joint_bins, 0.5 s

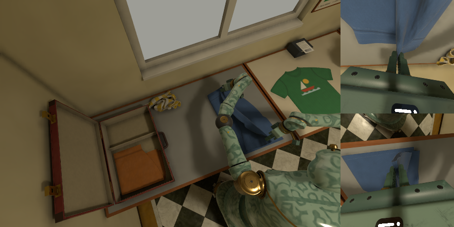R joints 121 11 -88 106 -95 92 -149, 405 66 135, -18 23 -96, -57 77 29, 10. L joints 105 24 -78 53 93 -116 90, 749 314 83, 23 39 -89, -47 85 25, 6. Torso joints 142. Base. Camera 82 534 1110, 40 12 -91, 13 -99 -7

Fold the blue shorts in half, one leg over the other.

128 128 128 128 128 128 128 13 128 128 128 128 128 128 128 17 128 135 114 131
